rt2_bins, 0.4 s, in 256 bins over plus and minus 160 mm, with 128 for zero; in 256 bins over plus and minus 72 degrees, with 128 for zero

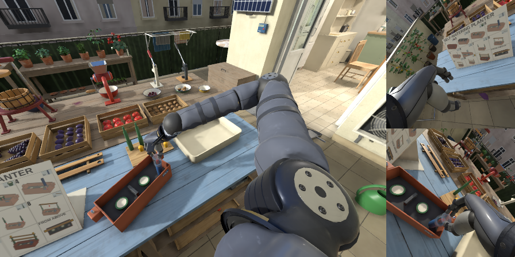R 506 -242 191, 0 0 -100, 96 26 0, 18, tips 15 30 124, 24 63 125, 6 63 125, -10 40 66, -22 39 59. L 392 431 338, 0 0 -100, -100 -10 0, 58, tips 15 -10 125, 23 -83 125, 6 -83 125, -10 -40 66, -22 -39 59. Base. Head -46 40. Camera 109 -61 682, 53 -55 -65, -72 -69 0

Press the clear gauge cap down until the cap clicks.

0 128 128 128 128 128 128 223 128 130 128 128 126 128 128 126 128 128 128 128 128 128 128 128 128 128 128 128 128 100 128 128 128 128 128 128 128 128 128 128 128 128 128 128 128 128 128 128 128 128
